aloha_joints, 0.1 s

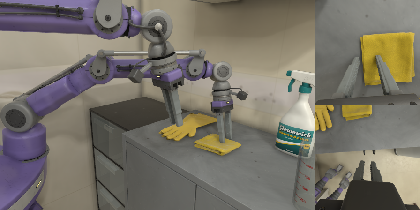R joints -14 9 84 1 67 -22, 501 -34 1060, 23 11 -97, 58 -81 5, 14. L joints 4 52 81 14 75 131, 689 179 915, 14 -21 -97, -68 -73 6, 38. Torso joints 276. Camera 485 -587 1278, -6 95 -30, 100 6 1
[0.076, 0.914, 1.411, 0.238, 1.310, 2.282, 0.48, -0.252, 0.152, 1.467, 0.015, 1.173, -0.389, 0.17, 0.276]

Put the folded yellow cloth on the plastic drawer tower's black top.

[0.077, 0.927, 1.404, 0.240, 1.318, 2.282, 0.01, -0.252, 0.154, 1.466, 0.015, 1.174, -0.389, 0.17, 0.275]
